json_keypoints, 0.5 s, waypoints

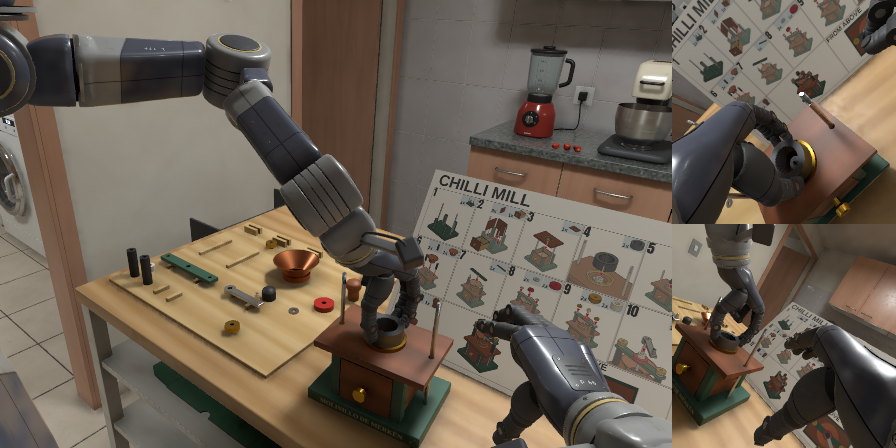R 580 -141 1034, 5 66 -75, 26 72 64, 96, tips 15 -12 123, 21 106 124, 4 106 125, -13 107 122, -28 104 102. L 529 21 1005, 0 0 -100, -91 -42 0, 42, tips 15 -16 124, 23 -74 126, 6 -74 125, -10 -43 56, -22 -41 51. Base. Camera 269 -473 1392, 31 86 -40, 94 -33 3
{"right": {"points": [574.1, -219.4, 1124.2, 565.3, -182.5, 996.4, 595.2, -99.0, 1071.1], "thumb": [14.9, -12.0, 123.1], "index": [21.1, 105.7, 124.2], "middle": [3.9, 106.3, 125.3], "ring": [-12.5, 106.7, 121.6], "little": [-28.1, 104.4, 102.2]}, "left": {"points": [529.2, 21.1, 1124.6, 500.7, 7.8, 1004.7, 557.3, 33.9, 1004.5], "thumb": [15.4, -16.4, 124.1], "index": [23.5, -73.6, 125.7], "middle": [6.3, -73.8, 125.3], "ring": [-9.9, -43.1, 55.8], "little": [-21.8, -41.5, 51.1]}, "base": [0.0, 0.0, 0.000]}

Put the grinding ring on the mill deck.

{"right": {"points": [574.0, -219.1, 1124.4, 565.3, -182.5, 996.5, 595.2, -98.8, 1071.1]}, "left": {"points": [529.3, 22.0, 1122.9, 507.6, 11.9, 1002.9, 550.6, 31.7, 1002.8], "thumb": [16.6, -31.5, 121.4], "index": [22.7, -65.5, 124.3], "middle": [6.0, -66.9, 123.2], "ring": [-10.0, -43.3, 55.6], "little": [-21.4, -41.5, 51.1]}}
